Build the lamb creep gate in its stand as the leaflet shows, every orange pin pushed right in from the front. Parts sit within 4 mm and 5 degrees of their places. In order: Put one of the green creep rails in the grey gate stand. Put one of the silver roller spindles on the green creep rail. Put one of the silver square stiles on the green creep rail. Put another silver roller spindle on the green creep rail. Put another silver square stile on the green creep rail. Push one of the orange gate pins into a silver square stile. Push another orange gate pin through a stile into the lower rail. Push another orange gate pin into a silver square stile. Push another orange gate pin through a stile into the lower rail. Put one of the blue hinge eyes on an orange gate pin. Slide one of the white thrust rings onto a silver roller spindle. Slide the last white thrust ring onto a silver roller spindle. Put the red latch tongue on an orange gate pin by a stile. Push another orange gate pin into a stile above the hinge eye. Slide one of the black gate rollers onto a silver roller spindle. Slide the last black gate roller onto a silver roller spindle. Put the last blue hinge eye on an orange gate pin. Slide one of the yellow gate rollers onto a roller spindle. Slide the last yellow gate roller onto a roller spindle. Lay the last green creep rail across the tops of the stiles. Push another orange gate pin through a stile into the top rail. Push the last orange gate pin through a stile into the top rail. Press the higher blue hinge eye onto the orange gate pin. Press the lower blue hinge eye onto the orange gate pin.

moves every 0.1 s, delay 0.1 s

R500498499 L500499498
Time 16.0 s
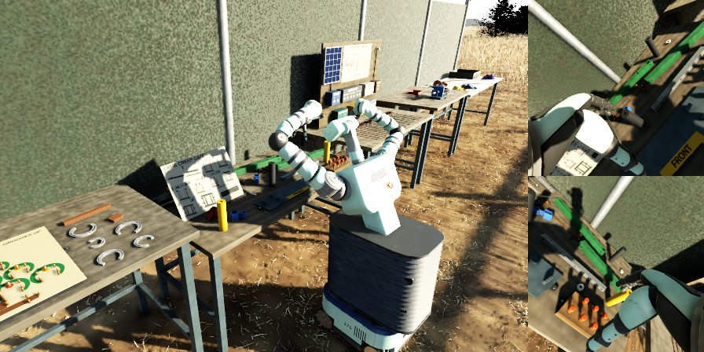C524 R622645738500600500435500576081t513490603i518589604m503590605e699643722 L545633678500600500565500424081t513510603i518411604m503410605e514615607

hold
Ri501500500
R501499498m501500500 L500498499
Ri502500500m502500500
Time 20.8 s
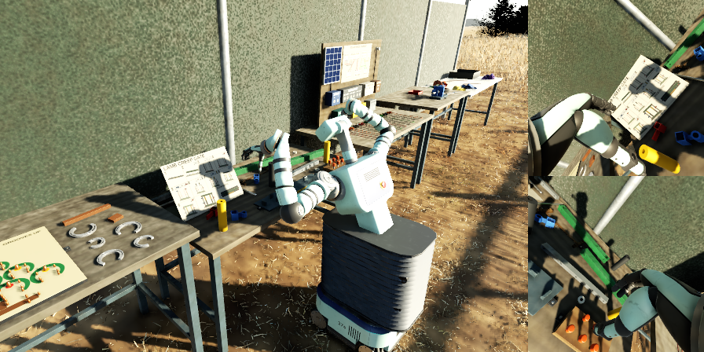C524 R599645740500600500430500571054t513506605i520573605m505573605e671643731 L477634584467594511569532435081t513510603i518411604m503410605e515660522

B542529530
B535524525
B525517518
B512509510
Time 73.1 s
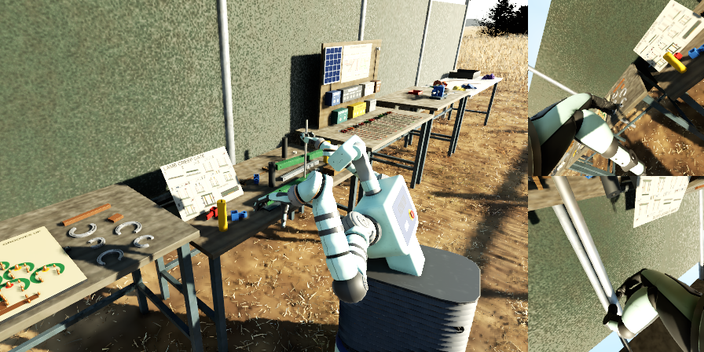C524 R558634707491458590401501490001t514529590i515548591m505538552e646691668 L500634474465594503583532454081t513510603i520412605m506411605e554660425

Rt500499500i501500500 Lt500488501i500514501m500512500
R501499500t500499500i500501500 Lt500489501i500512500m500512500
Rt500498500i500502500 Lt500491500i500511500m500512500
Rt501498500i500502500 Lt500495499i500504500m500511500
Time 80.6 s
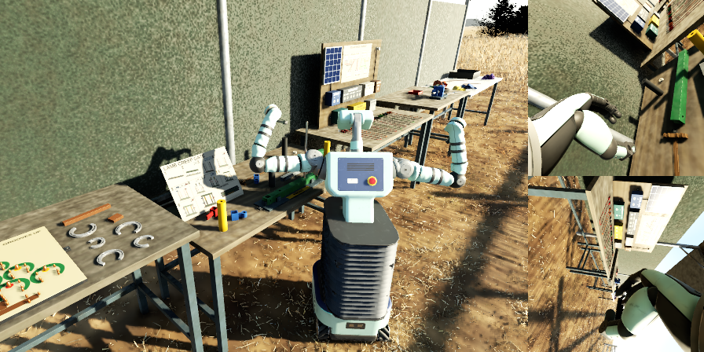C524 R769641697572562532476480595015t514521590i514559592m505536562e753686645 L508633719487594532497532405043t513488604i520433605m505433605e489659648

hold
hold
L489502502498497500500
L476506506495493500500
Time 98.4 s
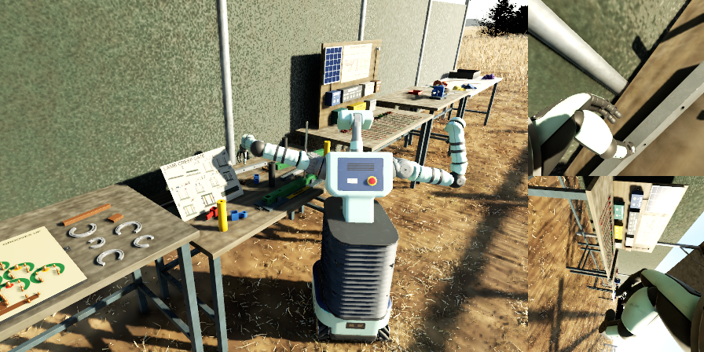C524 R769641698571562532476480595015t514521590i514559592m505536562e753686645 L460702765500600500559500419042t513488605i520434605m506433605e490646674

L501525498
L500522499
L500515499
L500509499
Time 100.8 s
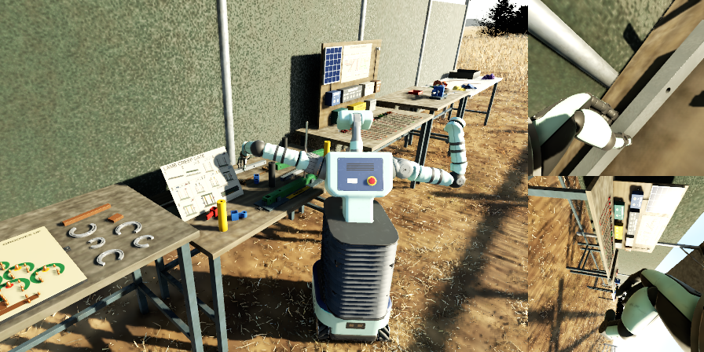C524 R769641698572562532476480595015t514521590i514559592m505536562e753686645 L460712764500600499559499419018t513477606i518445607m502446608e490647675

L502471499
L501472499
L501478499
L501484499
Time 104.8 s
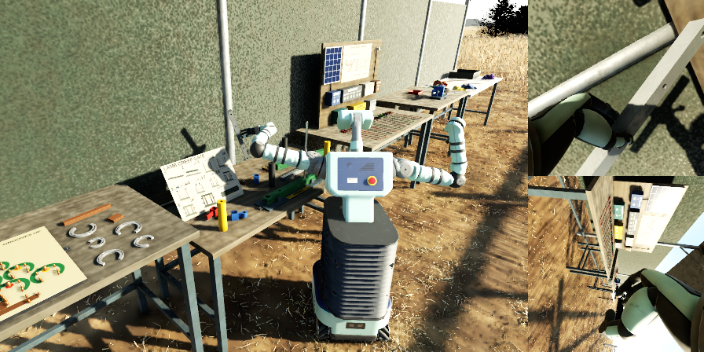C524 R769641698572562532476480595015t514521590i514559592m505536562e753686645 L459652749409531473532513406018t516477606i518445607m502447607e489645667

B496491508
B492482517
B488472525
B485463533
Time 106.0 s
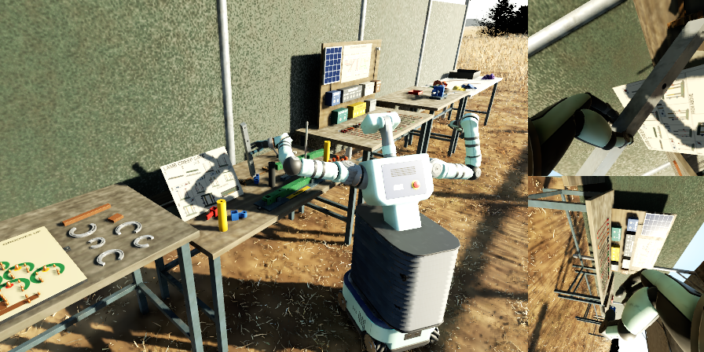C524 R789641727556562555444480580015t514521590i514559592m505536562e792686672 L481651667424531443563513423018t516476606i518445607m502447607e537645600

B480448547
B482454541
B484462535
B488470528
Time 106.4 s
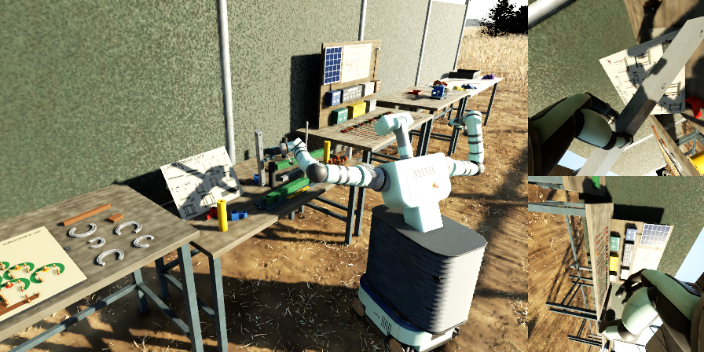C524 R794641740548562562434480572015t514521590i514559592m505536562e804686685 L496651640432530434572513432018t516476606i518445607m502447607e560645581

B491479520
B495489510
hold
hold
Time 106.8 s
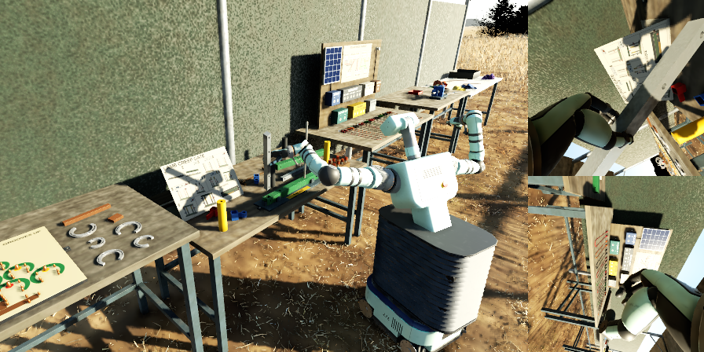C524 R794641743546562563431480570015t514521590i514559592m505536562e807686689 L501651632434531431575513435018t516476606i518445607m502447607e567645576

hold
hold
hold
hold
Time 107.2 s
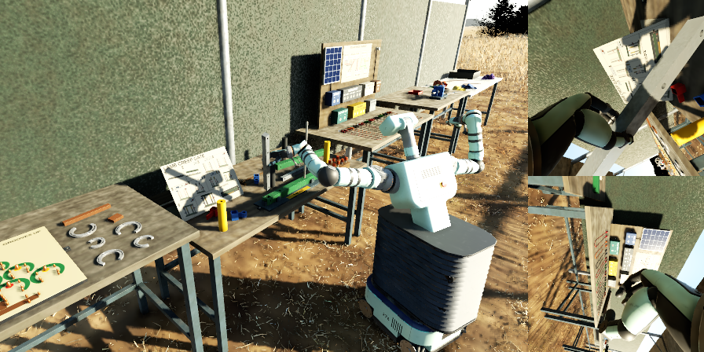C524 R794641743546562563431480570015t514521590i514559592m505536562e807686689 L500651632434531431575513435018t516476606i518445607m502447607e567645576

hold
hold
L506501502497501505500
L511504504494501509500
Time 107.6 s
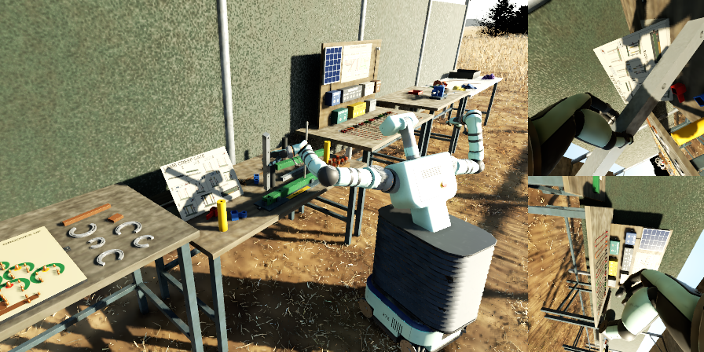C524 R794641743546562563431480570015t514521590i514559592m505536562e807686689 L501652632433527431574514434018t516476606i518445607m502447607e567645576

L508502502495501506500
L503499500
hold
hold
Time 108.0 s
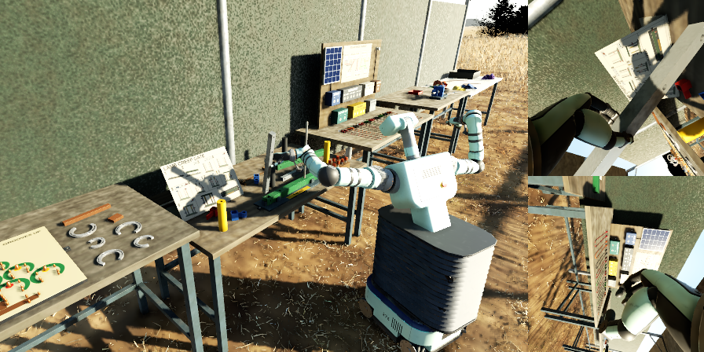C524 R794641743546562563431480570015t514521590i514559592m505536562e807686689 L503653633431521431572515433018t516477606i518445607m502447607e567645576

L500503499498500497500
L499509499496501495500
L500508498
L501505497499500499500
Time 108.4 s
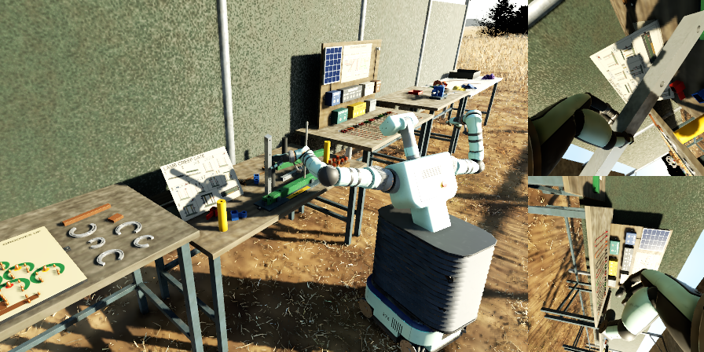C524 R794641743546562563431480570015t514521590i514559592m505536562e807686689 L502657633431521430572509432018t516477606i518445607m502447607e567645576

L501502494
L502499492
L502497495498500500500
L501496500496500500500
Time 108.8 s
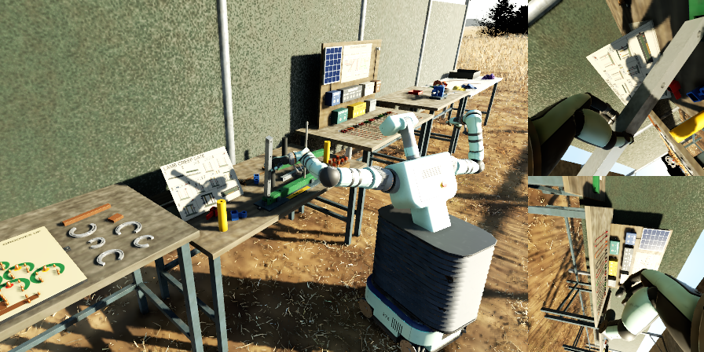C524 R794641743546562563431480570015t514521590i514559592m505536562e807686689 L502658631432520430573508432018t516476606i518445607m502447607e568645574

L501496508494500500500
L501496515492500500500
L500496518490500499500
L500497518490500499500
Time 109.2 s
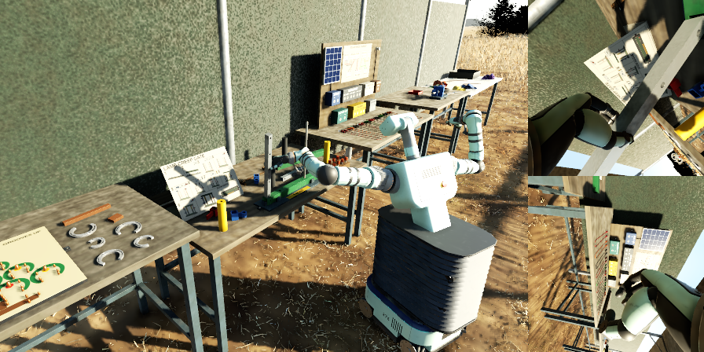C524 R794641743546562563431480570015t514521590i514559592m505536562e807686689 L502657636432512428573499431018t516476606i518445607m502447607e565645580

L501497517490501500500
L501498517490501500500
L500499517491500500500
L501500516492500500500
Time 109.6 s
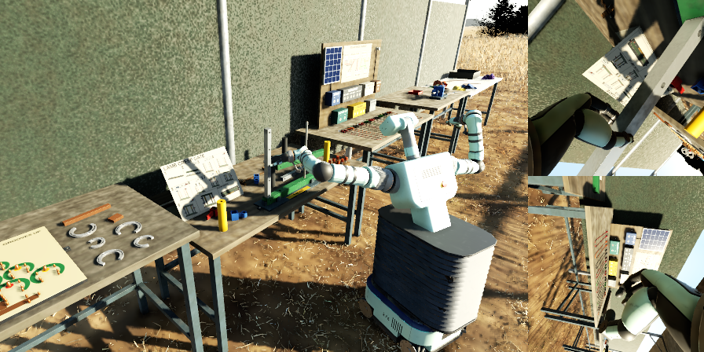C524 R794641743546562563431480570015t514521590i514559592m505536562e807686689 L502657644432501427572489432018t516476606i518445607m502447607e562645589

L501503510495500500500
L501504504
L501502500
hold
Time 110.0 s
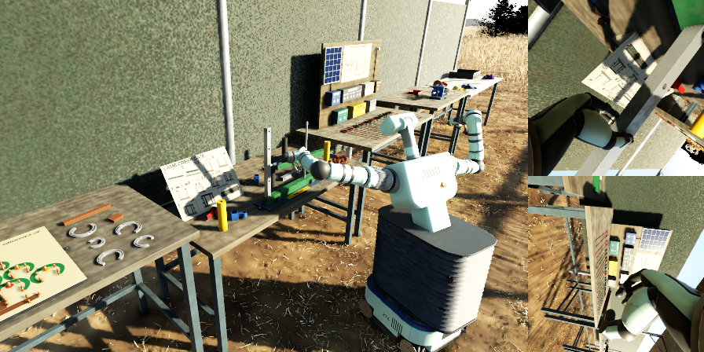C524 R794641743546562563431480570015t514521590i514559592m505536562e807686689 L502660647432498427572485433018t516476606i518445607m502447607e561645592

hold
hold
L501502499
L501508499
L501510499500501501500
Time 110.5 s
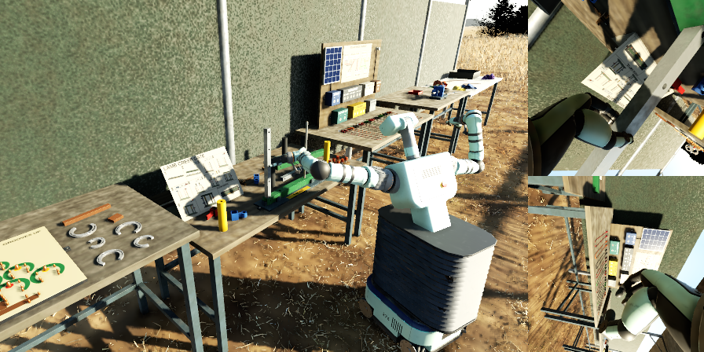C524 R794641743546562563431480570015t514521590i514559592m505536562e807686689 L502661647432498427572485433018t516476606i518445607m502447607e561645592

L501509499
L502504499
hold
hold
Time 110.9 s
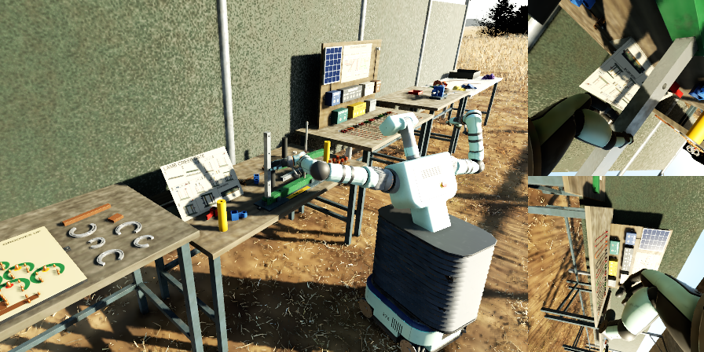C524 R794641743546562563431480570015t514521590i514559592m505536562e807686689 L502665647431497428572486432018t516476606i518445607m502447607e561646592

hold
Lt494514499i500487501m499487501
Lt493522497i500485500m500488500
Lt494525497i499485500m500488499
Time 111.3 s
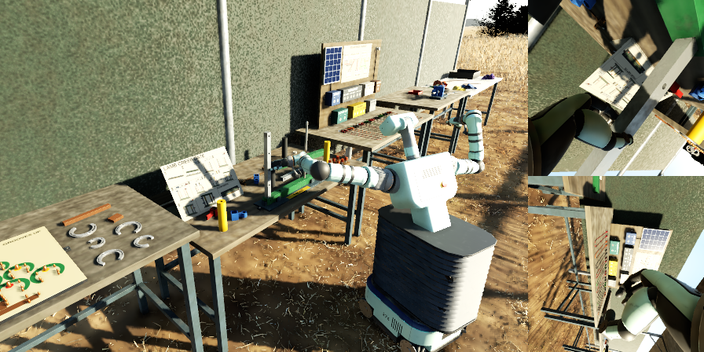C524 R794641743546562563431480570015t514521590i514559592m505536562e807686689 L502665647431497428572486432035t512485606i518436607m502439608e561646592

L500500499t497513498i500490499m500488499
Lt498502499i500498499m501493499
Lt499495500m501497499
L501498499t500494500i500502499
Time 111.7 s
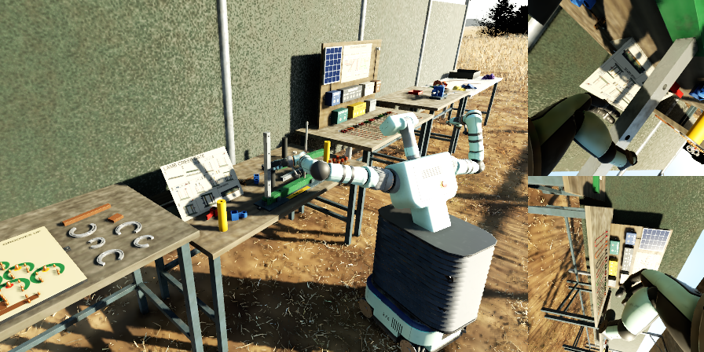C524 R794641743546562563431480570015t514521590i514559592m505536562e807686689 L502666647431497428572486432054t508496604i517429606m503429606e561646593

hold
Lt500497500
hold
hold
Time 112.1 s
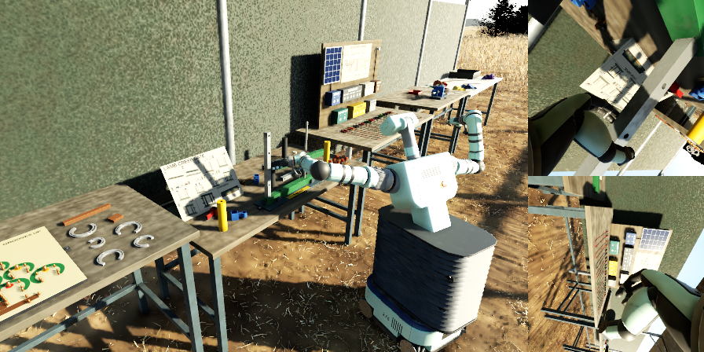C524 R794641743546562563431480570015t514521590i514559592m505536562e807686689 L502665647431497428572486432049t509491604i517430605m503430606e561646592

hold
hold
L499499499
hold
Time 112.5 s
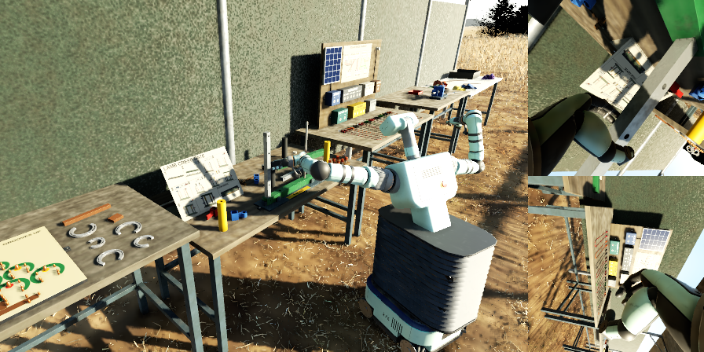C524 R794641743546562563431480570015t514521590i514559592m505536562e807686689 L502665647431497428572486432049t509491604i517430605m503430606e561646593

hold
hold
hold
hold
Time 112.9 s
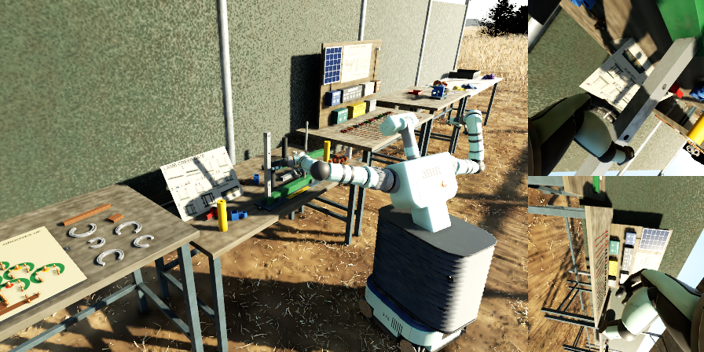C524 R794641743546562563431480570015t514521590i514559592m505536562e807686689 L502666647431497428572486432049t509491604i517430605m503430606e561646593

hold
hold
hold
R496500502501501498500 L505499504
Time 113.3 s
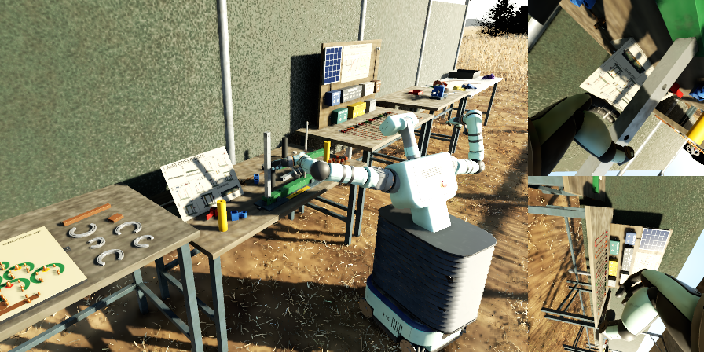C524 R794641743546562563431480570015t514521590i514559592m505536562e807686689 L502666647431497428572486432049t509491604i517430605m503430606e561646593

R492502505503501496500 L511499510
R487504509505502495500 L516499516
R483506512506503493500 L520498519
R482506513507503492500 L521492516503501498500
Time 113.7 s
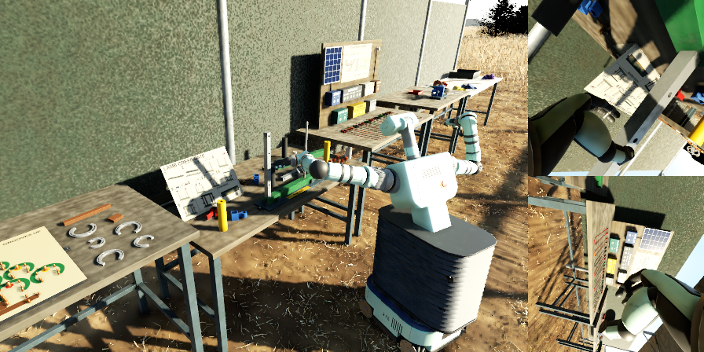C524 R789643748553554565432481571015t514521590i514559592m505536562e804689692 L508666654431497428572486432049t509491604i517430605m503430606e560646598

R482506513507502493500e487514512 L520484509507502496500
R482506512506502493500e486514513 L520476500511503494500
R482506512506503492500e487513511 L520470495514504492500
R482506513507503492500 L520469493515505491500
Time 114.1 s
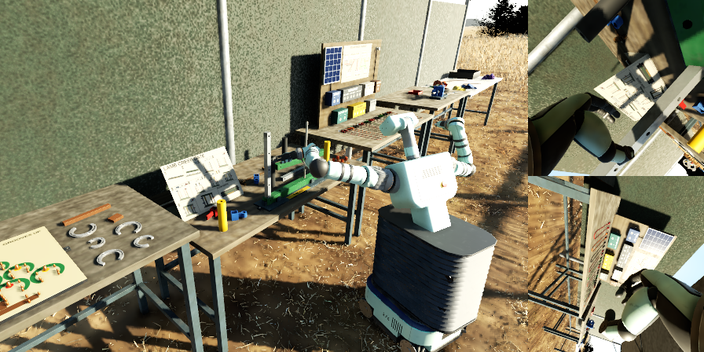C524 R781646754562541567433482572015t514521590i514559592m505536562e799695697 L517657656428515432567490426049t509491604i517430605m503430606e561644595

R482506513507503493500 L520470492515505491500
R481506513507502493500 L520471491515505491500
R482506513506502492500 L520472490514505491500
R482506513506503492500 L520473489514504491500
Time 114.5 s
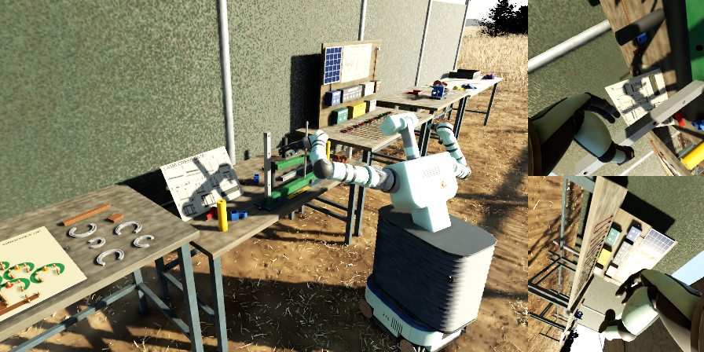C524 R773649761569526568434483573015t514521590i514559592m505536562e795699700 L526645653427540445559498420049t509491604i517430605m503430606e564642587

R482506513507503493500 L519474488515504491500
R482506513507502493500 L519476487515504491500
R483506513507502492500 L519477485514504491500e503504490
R483506513507503492500 L519478484514505491500e503506490
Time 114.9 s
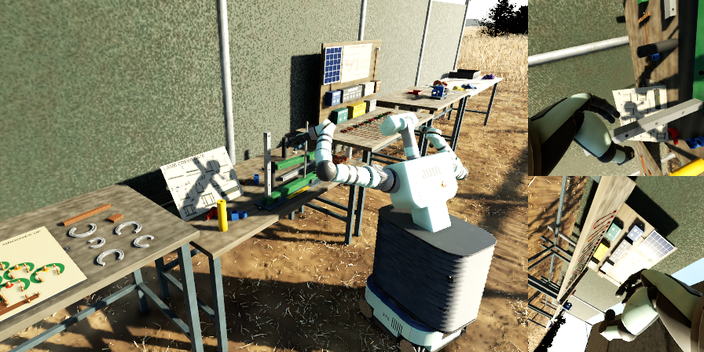C524 R765652767574510566436483575015t514521590i514559592m505536562e793701700 L535636647431561461554509417049t509491604i517430605m503430606e566643580

R482506514506503492500 L518480484515505491500e503506490
R482506513506502492500 L517482482515504491500
R483506513507502493500 L517484480515504491500
R483506514507502493500 L516486478514504491500
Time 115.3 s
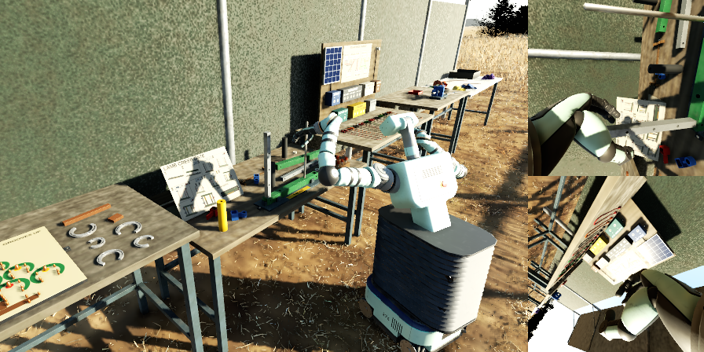C524 R757655774578495563437484576015t514521590i514559592m505536562e792699703 L543629640438577482550521416049t509491604i517430605m503430606e568646574

R483506514506503492500 L514489476514504491500
R483506514506503492500 L513492474515504491500
R483506513506502493500 L511495473514504491500
R487505510505502494500 L508497477511504493500
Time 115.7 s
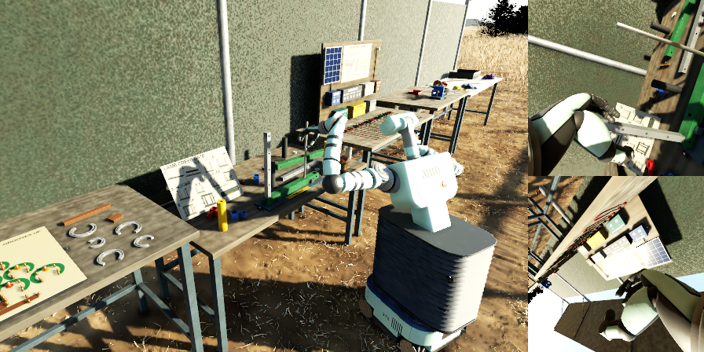C524 R749658781579480558439484578015t514521590i514559592m505536562e788698708 L548626630450586504548532418049t509491604i517430605m503430606e572653566

R491503507504501496500 L505499482508503495500
R495501504502500498500 L502499490504501497500
hold
hold
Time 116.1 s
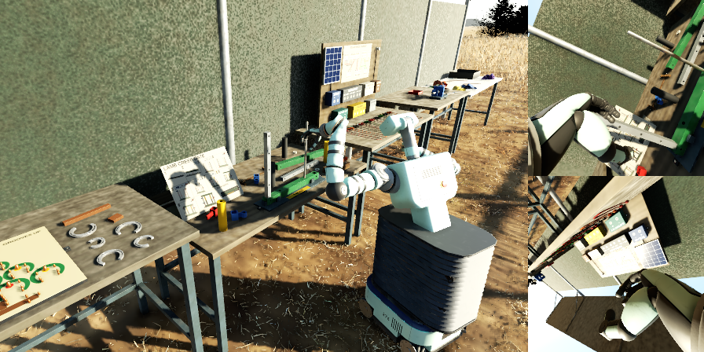C524 R746659783579474556439484578015t514521590i514559592m505536562e786698710 L549626626454588512548536420049t509491604i517430605m503430606e574656562

hold
R501497499 L501498499e503497497
R502492498e494505498 L502493497501500500500e514487485
R502484497501500500500e488506495 L503485496e525472473
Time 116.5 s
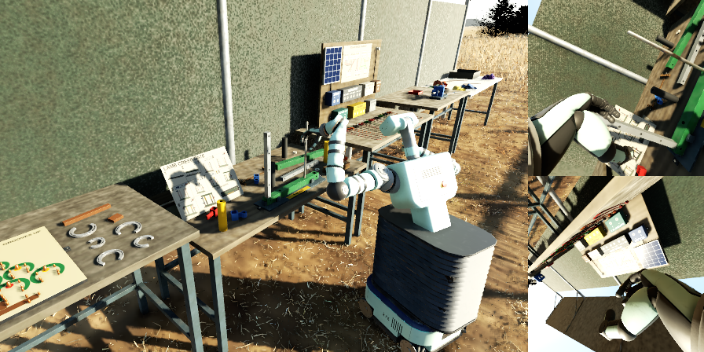C524 R746658783579474556439484578015t514521590i514559592m505536562e786699709 L550625626454588512548536420049t509491604i517430605m503430606e577654559

R503476496e485499492 L503477495e531458469
R503472496501500501500e484494492 L502473496501500501500e531451472
R501472498e484490493 L501472497e528450478
R500477500e487488493 L500477499e521456484
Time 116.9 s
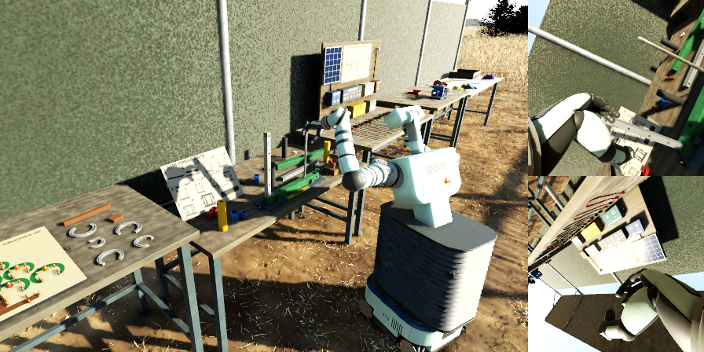C524 R747646781579474556439482577015t514521590i514559592m505536562e779697706 L551613624454588513548537420049t509491604i517430605m503430606e590633547

R500481501e490486492 L500481501e515462488
R500481500e491485491 L500481501e512463490
R500481499e491484491 L500480499e512463490
R501481499e491484491 L501480499e511462491
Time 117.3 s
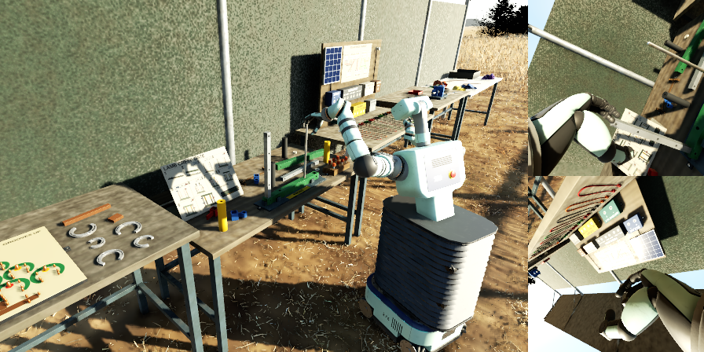C524 R747637782579474556439482578015t514521590i514559592m505536562e775690702 L550605624454588513548537420049t509491604i517430605m503430606e597616541

R501482500e490484491 L501481500e510462493
R500483501499500499500e489484491 L500482501e510461494
R499484501e487485490 L499482502500500500500e511459495
R499487501e487487488 L499486502e510460496
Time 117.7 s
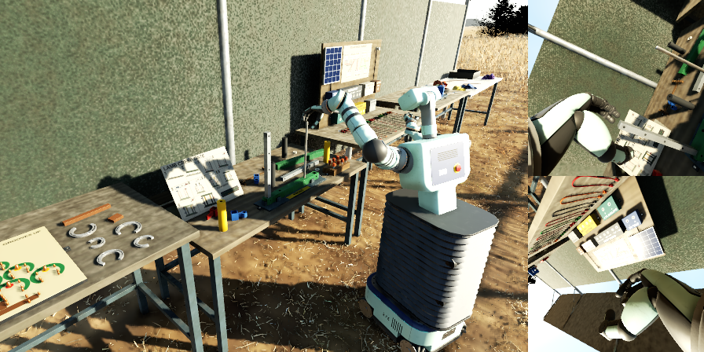C524 R747629782579474556439483578015t514521590i514559592m505536562e770683698 L550597625454588512548536420049t509491604i517430605m503430606e602599538

R500494501499500500500e487493489 L500493502499500499500e506471498
R500500501e490501494 L500498501e502487501
Re495504499
hold
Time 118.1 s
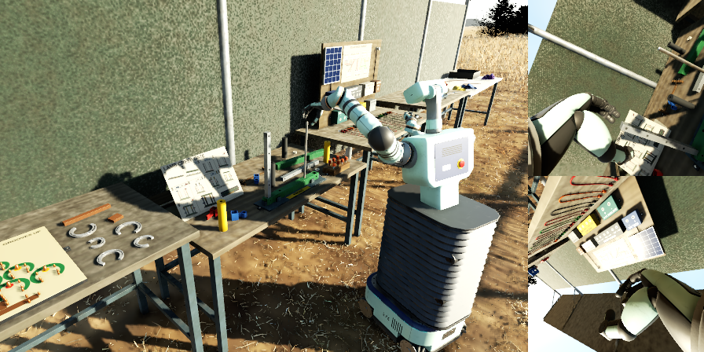C524 R746629783579474556439484578015t514521590i514559592m505536562e766682695 L549596626455588511548535420049t509491604i517430605m503430606e604591537

R501496499
hold
B500501503
B500503511
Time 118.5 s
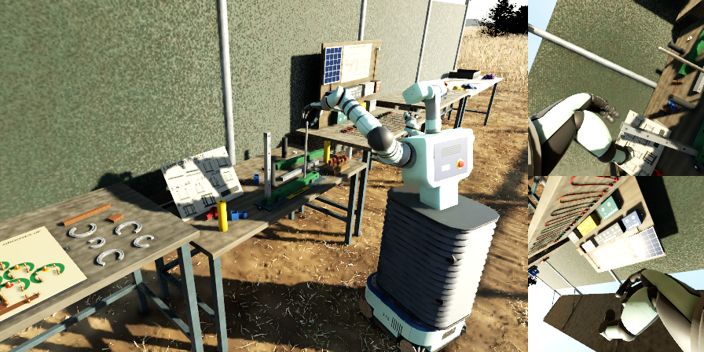C524 R746629783579474556439484578015t514521590i514559592m505536562e766682695 L549596625454588511549535420049t509491604i517430605m503430606e604591537

B501506524
B502509538
B502512549
B502515558
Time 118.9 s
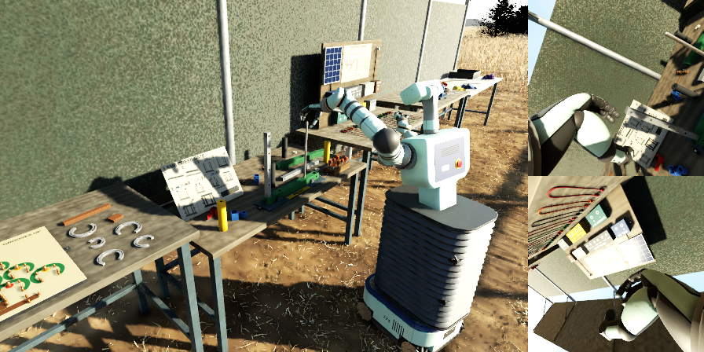C524 R722629786572474564431484571015t514521590i514559592m505536562e751682700 L544596608453588506557535426049t509491604i517430605m503430606e607591525

B502517566
B502518570
B502518572
B503518572
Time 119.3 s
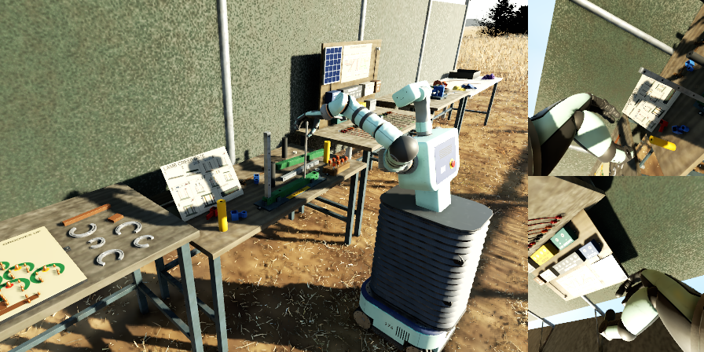C524 R674629782557474578418484554015t514521590i514559592m505536562e721682705 L537596570453588496571535439049t509491604i517430605m503430606e618591504

B503517568
B502516562
B501514554
B501511543
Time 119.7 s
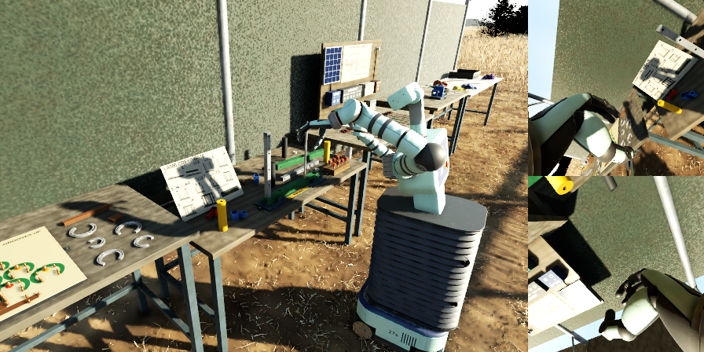C524 R631629770541474588409484538015t514521590i514559592m505536562e692682704 L539596536455588487582535454049t509491604i517430605m503430606e630591486

B501508531
B501504518
hold
B500500501
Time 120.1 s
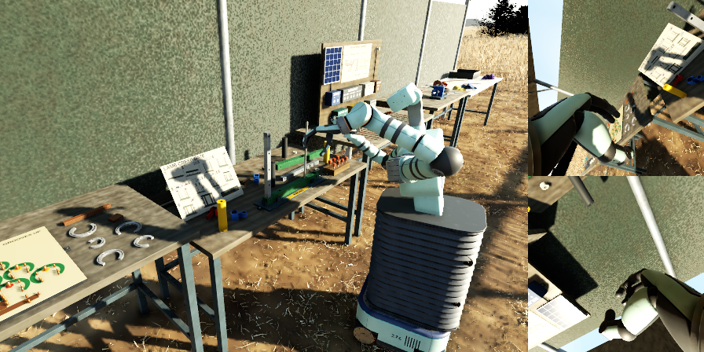C524 R618629764535474590407484532015t514521590i514559592m505536562e684682702 L541596525456588485584535460049t509491604i517430605m503430606e635591481

B500501502
B501501504
B501501506
B500502508
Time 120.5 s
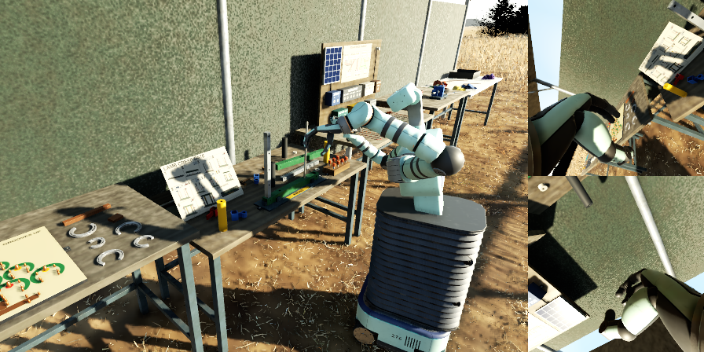C524 R616629763534474591406484530015t514521590i514559592m505536562e682682702 L541596523456588484585535461049t509491604i517430605m503430606e636591481

B500503509
B501503510
B501503512
B500503513
